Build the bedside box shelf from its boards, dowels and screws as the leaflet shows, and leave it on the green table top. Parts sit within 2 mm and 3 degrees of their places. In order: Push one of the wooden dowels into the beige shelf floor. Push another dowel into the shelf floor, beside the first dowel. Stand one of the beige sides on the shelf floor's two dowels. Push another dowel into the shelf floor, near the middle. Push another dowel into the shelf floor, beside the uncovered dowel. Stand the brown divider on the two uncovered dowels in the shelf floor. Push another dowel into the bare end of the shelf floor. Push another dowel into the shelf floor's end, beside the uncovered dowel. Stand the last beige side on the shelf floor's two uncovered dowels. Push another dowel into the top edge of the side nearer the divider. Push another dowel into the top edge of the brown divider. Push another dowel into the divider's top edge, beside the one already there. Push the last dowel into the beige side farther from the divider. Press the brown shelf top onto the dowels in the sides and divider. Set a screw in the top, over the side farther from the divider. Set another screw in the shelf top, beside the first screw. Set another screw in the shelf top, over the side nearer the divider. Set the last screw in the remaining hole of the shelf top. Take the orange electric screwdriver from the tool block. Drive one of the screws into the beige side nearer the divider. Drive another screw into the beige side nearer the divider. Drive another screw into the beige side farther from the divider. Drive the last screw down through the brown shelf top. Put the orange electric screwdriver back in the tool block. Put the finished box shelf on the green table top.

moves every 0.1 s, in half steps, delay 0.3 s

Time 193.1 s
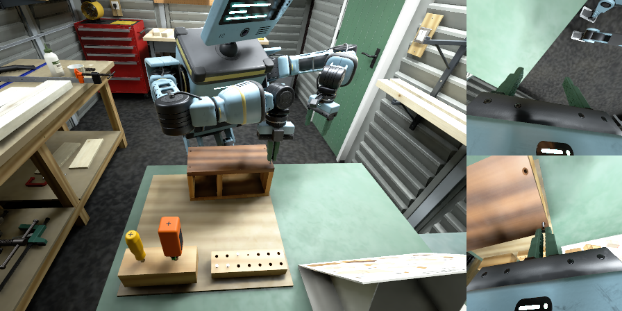C539 R536617399501598479600500506006e462569389 L589614448500600500450500586080e626558515

hold
R500500500500500500513
hold
hold
hold
hold
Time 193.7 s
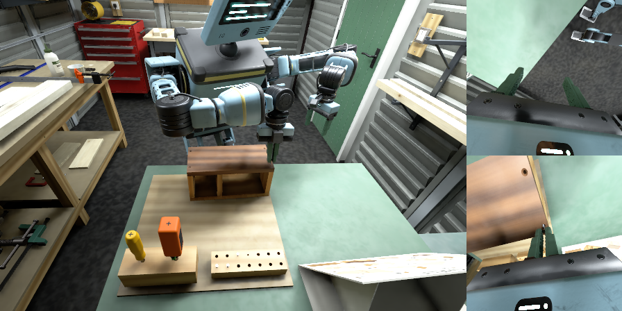C539 R536618399501598479600500506013e462570389 L589614448500600500450500586080e626558515

hold
R497482492
R492468479
R477484448
R464514417
R459534401
R456542398
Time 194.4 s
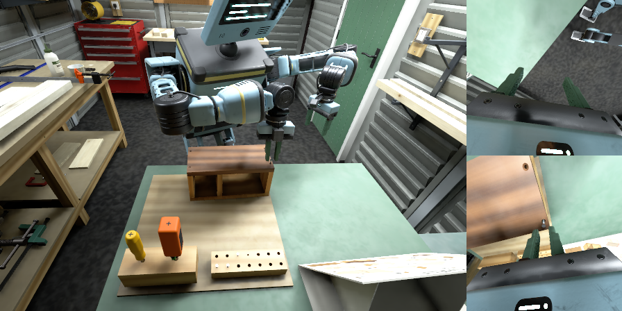C539 R535614397502598479600500506019e461568389 L589614448500600500450500586080e626558515

R456544396
R456542398
R456540398
R456544398
R456544398
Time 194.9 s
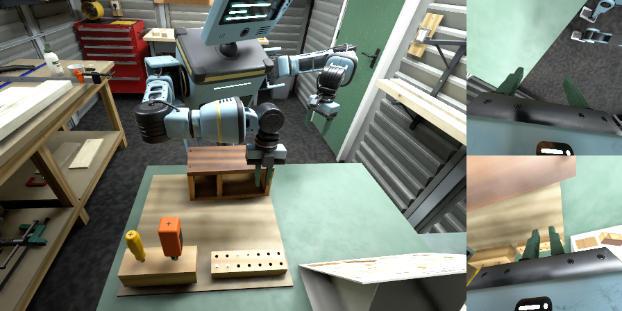C539 R524623372501598480600500506019e447574385 L589614448500600500450500586080e626558515

R457542400
R459540403
R464540417
R477536442
R489530469
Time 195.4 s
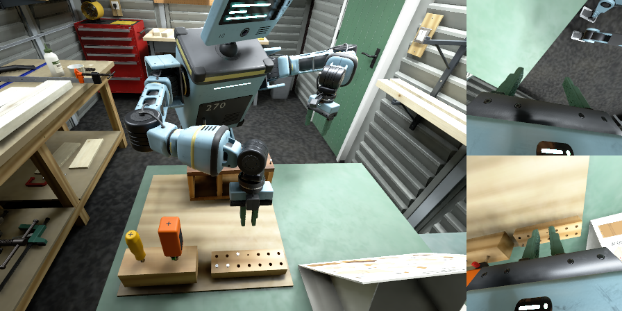C539 R512634344501598480600500506019e441580384 L589614448500600500450500586080e626558515

R499516488
hold
hold
hold
R498514500
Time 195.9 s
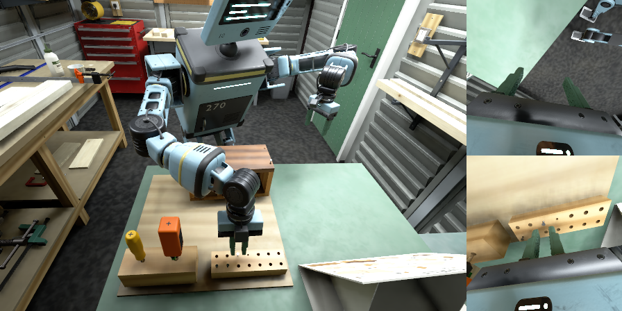C539 R507643330501598480600500506019e442584384 L589614448500600500450500586080e626558515

R498526502
R498528502
R500520500
R500512500
hold
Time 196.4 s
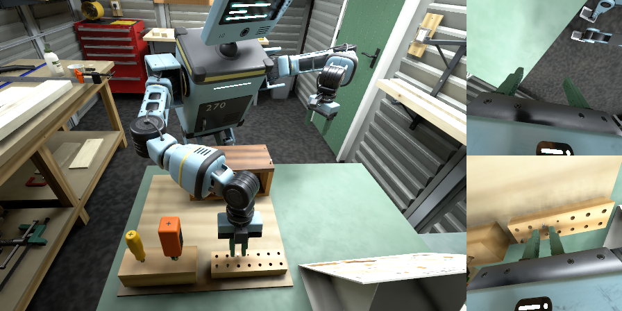C539 R506646330501598480600500506019e442586385 L589614448500600500450500586080e626558515

hold
R500500500500500500481
hold
hold
hold
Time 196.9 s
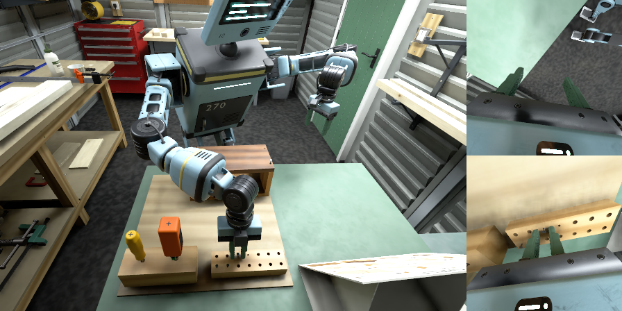C539 R506648330501598479600500506019e442587385 L589614448500600500450500586080e626558515

hold
hold
R500478500
R500452500
R500424504
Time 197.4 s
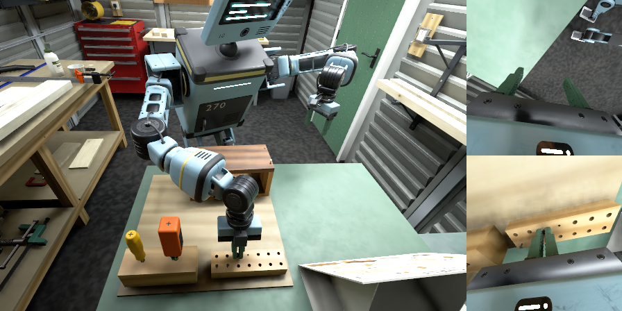C539 R506648330501598479600500506006e442587385 L589614448500600500450500586080e626558515

R505410516
R514418547
R523438580
R527450596
R529452602e498472500
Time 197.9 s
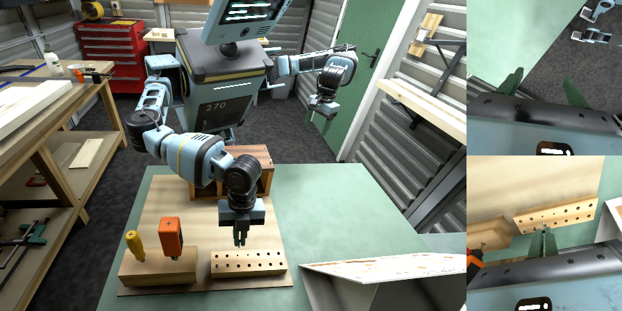C539 R507631333501598479600500506006e441580384 L589614448500600500450500586080e626558515

R532454604e506470501
R532456604e512474503
R531456602e518474504
R532458604
R532472608
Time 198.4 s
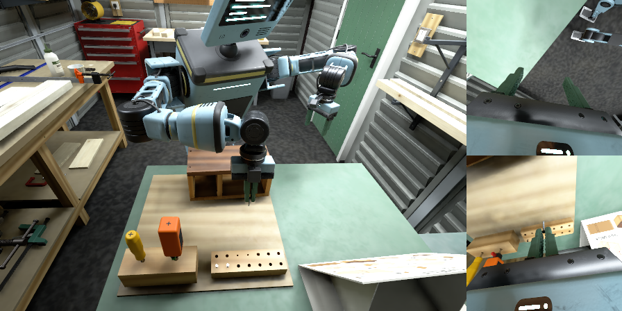C539 R515618359501598479600500506006e439572384 L589614448500600500450500586080e626559515

R534482609
R534492609
R532494610
R532496611
R532496610e561460525 Le500500500
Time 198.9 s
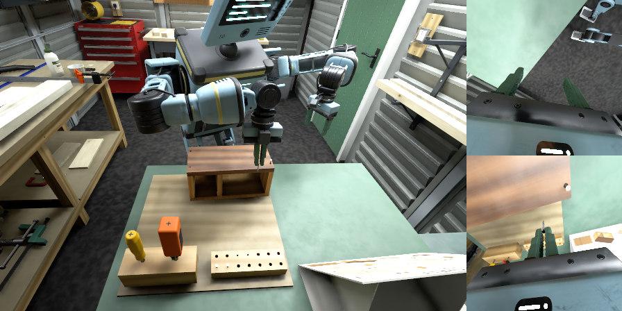C539 R524609388502598479600500506006e447566386 L589614448500600500450500586080e626559515

R529498598e555456527
R523500580
R515510551
R508518525
R503514508
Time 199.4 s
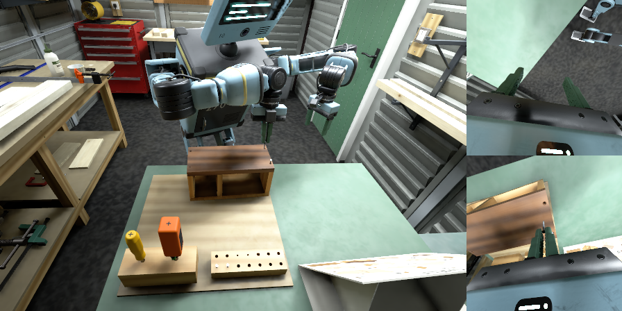C539 R532608416501598479600500506006e462559391 L589614448500600500450500586080e626558515

R500504502
R500500500
hold
hold
R500506502
R501514506
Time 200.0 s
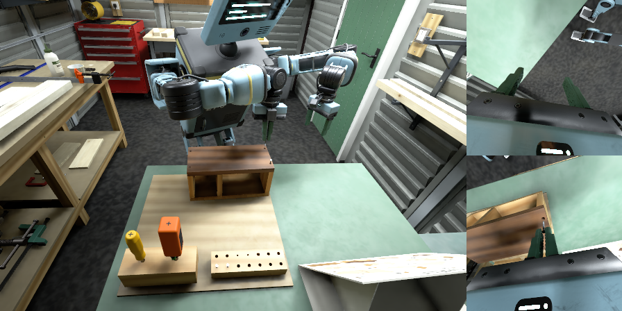C539 R534611422502598479600500506006e467560393 L589614448500600500450500586080e626558515

R500518500
R499518494
R499516494
R500516500
R500516502
R500514502
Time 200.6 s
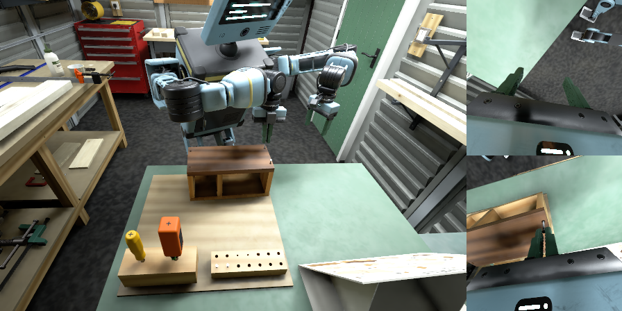C539 R534614422502598479600500506006e467562393 L589614448500600500450500586080e626558515

R500510502
hold
R500500500
hold
R500500500500500500513
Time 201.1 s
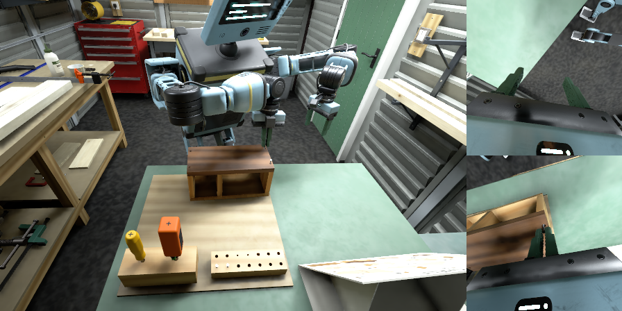C539 R534618422502598479600500506006e468564392 L589614448500600500450500586080e626558515

hold
hold
hold
hold
hold
R495478492
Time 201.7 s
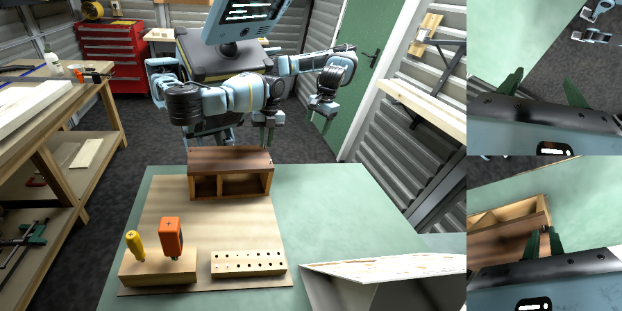C539 R534618422502598479600500506019e468564392 L589614448500600500450500586080e626558515

R490462477498502502500
R477474442496508502500
R461496409496514502500
R454510390494518503500
R451518386494518501500
R453518386494518501500e436508484
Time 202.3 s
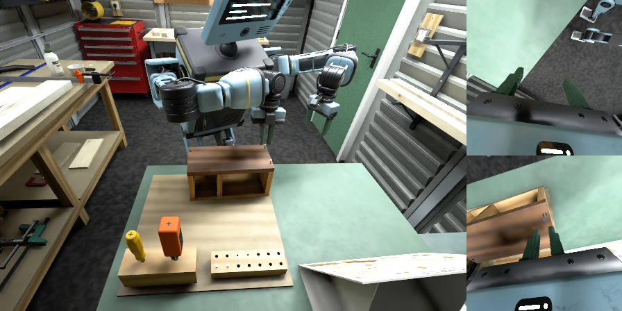C539 R531613416500597478600501504019e463561391 L589614448500600500450500586080e626558515

R453518386492518503500
R453520386492516503500
R452524388494516503500
R452532388492518501500
R454538390492516501500
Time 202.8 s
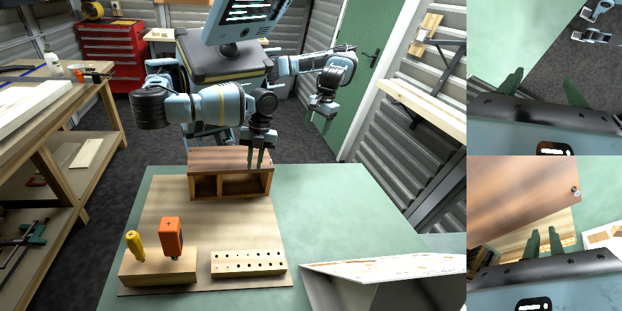C539 R518617385494596473599502486019e446564386 L589614448500600500450500586080e626559515

R456544392492516501500
R456544392492516501500
R456544392490516501500
R456544394490516501500
R459544399492514501500
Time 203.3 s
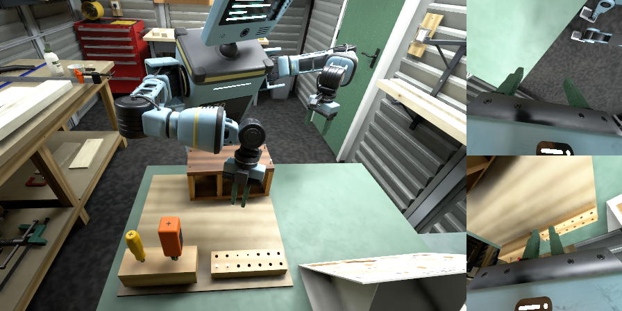C539 R505626354488594469596502471019e436570384 L589614448500600500450500586080e626559515

R464542411494512499500
R476536438494508499500
R489532467496504500500
R499518486498502500500
R502506496
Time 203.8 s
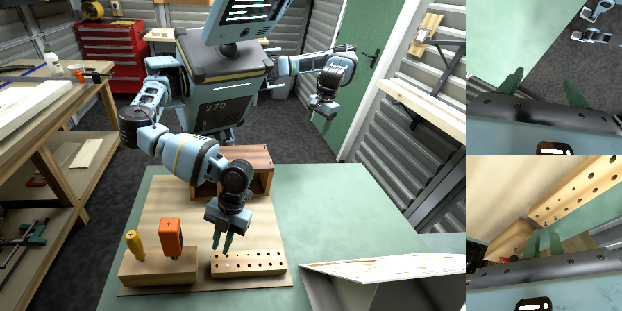C539 R493638326483592465591501458019e436577384 L589614448500600500450500586080e626559515

hold
hold
R500512500
R500524500
R500526502
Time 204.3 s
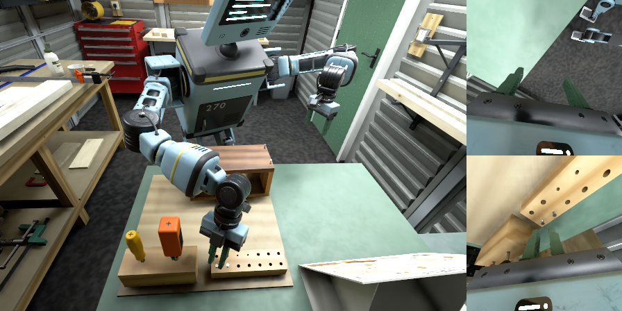C539 R491643322482591464590500456019e438580384 L589614448500600500450500586080e626559515

R500520500
R500512500
hold
hold
R500500500500500500481
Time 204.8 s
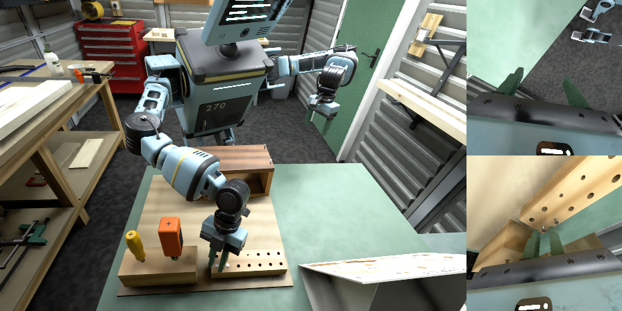C539 R491648322482591464590500456019e439582384 L589614448500600500450500586080e626559515

hold
hold
hold
hold
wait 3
R500478500
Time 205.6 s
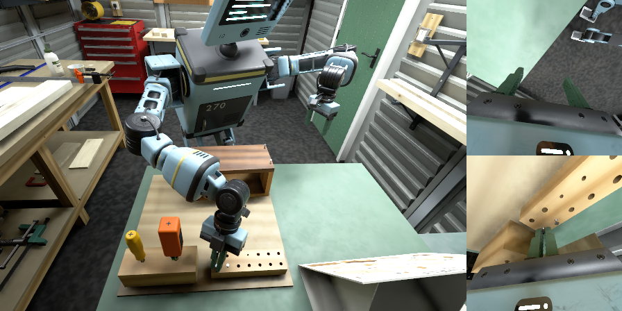C539 R491648322482591464590500456006e439583384 L589614448500600500450500586080e626559515

R500452502
R498424504e492454499
R495412514500504500500
R486418547500512500500
R475438581502518500500
R469450597502520500500
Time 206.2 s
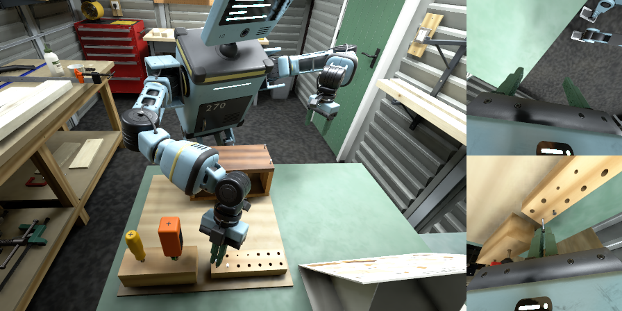C539 R491639322482591464590500456006e437577384 L589614448500600500450500586080e626559515

R467454601502522500500
R467454603504524500500
R467456603504524500500
R467456603504522500500e465458515
R468460605502522502500e472432521
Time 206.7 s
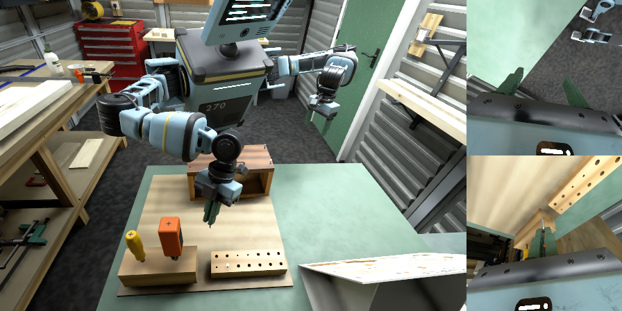C539 R485621343478591466582499442006e424568385 L589614448500600500450500586080e626559515

R468470609502524502500e478428524
R466482612502526502500e482450520
R464494612502526502500e483476514
R464496612502526502500e487480511
R464496614502526502500
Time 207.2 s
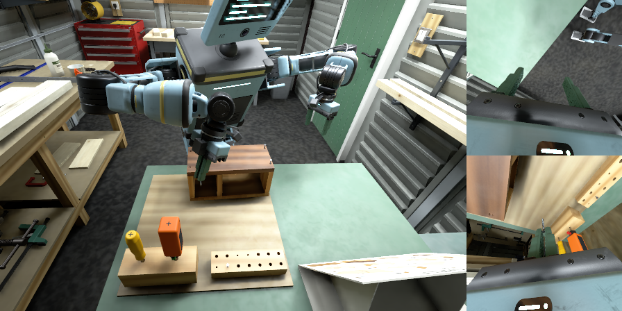C539 R476609371472592472568499427006e415554390 L589613448500600500450500586080e626558515

R466496612500526502500
R469498599500522502500
R474502585502518502500e509480507
R485510556502514502500e510484503
R493518529e510500497
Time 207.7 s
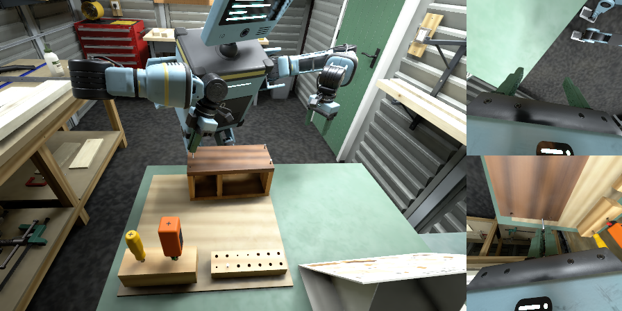C539 R467608401466592480549499413006e412549393 L589614448500600500450500586080e626559515

R497514510
hold
hold
R504508504
R507516505
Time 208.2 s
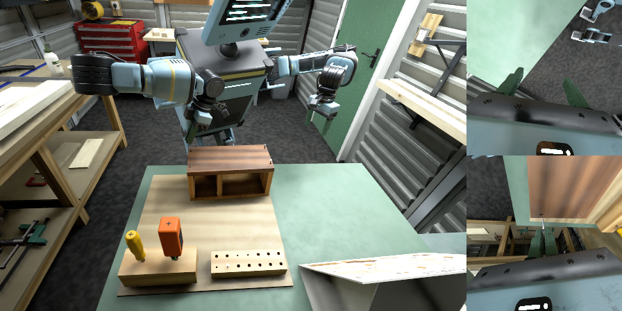C539 R462610414463591484540500409006e414547393 L589614448500600500450500586080e626559515

R502516502
R496514498
R496516500
R500518500
R502516500
